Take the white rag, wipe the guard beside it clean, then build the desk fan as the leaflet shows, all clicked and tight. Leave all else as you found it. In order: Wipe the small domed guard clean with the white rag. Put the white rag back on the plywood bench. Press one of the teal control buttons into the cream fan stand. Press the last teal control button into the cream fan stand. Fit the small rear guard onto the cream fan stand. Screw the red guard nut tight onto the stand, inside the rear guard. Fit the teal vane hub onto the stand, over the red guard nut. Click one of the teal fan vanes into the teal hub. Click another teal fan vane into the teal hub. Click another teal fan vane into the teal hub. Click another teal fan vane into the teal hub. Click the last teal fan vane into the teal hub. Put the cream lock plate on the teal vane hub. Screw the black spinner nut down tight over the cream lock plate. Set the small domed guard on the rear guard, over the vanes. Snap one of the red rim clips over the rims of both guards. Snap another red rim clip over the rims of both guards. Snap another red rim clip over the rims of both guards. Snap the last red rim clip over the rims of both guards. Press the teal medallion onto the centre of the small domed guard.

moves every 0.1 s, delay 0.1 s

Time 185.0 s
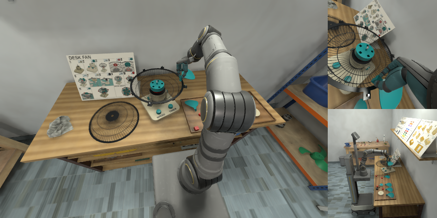C553 R521590378501599488444510582004t513527604i513550605m505537553e533548286 E491553

R463499506506521500500
R463501506506521500500
R463504506506521499500
R464508506505520499500
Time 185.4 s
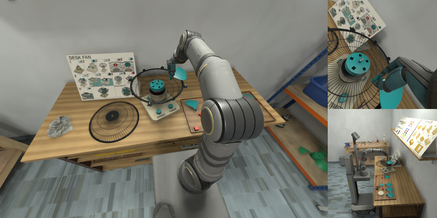C553 R508591380499600495467504594004t513527604i513550605m505537553e532547282 E491553

R471510505504516499500
R481510503503511500500
R491508502502506500500
R496505501501503500500
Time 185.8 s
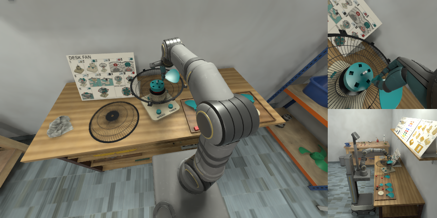C553 R499594381499600499483500598004t513527604i513550605m505537553e530547282 E491553

hold
hold
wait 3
R499503502496500494500
R498507503493500488500
